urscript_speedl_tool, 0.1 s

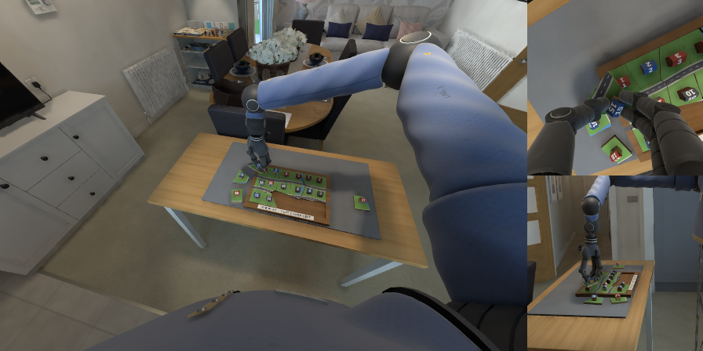R -27 656 618, 1 100 10, 74 5 -67, 15, tips 0 -20 177, 15 16 178, -15 19 178. Base. Camera 763, 0 77 63, 100 0 0

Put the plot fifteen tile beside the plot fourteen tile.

speedl(in_tool([-0.035, 0.250, -0.020, -0.08, 0.18, 0.83]), a=5)
rq_move(233)
set_thumb([0.000, 0.000, 0.000])
set_index([0.000, 0.000, 0.000])
set_middle([0.000, 0.000, 0.000])
set_base([0.000, 0.000, 0.00])
